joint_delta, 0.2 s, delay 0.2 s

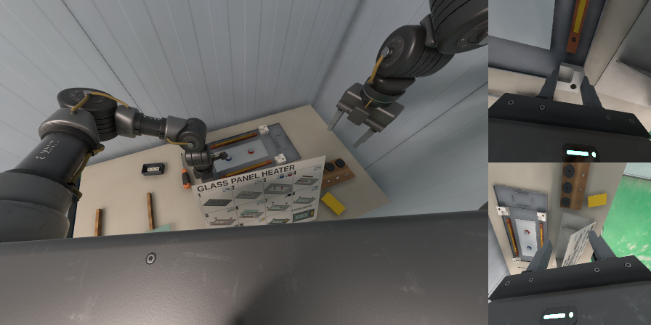R joints 132 46 -119 136 -72 22 48, 388 -299 1198, 0 0 -100, -79 -62 0, 70. L joints 78 16 -114 107 -67 -19 -74, 410 125 889, 0 0 -100, -96 -29 0, 42. Torso joints 871. Base. Camera 116 -4 1550, 49 -3 -87, -6 -100 0

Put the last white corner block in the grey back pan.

L489499496487509493488490 B500500500
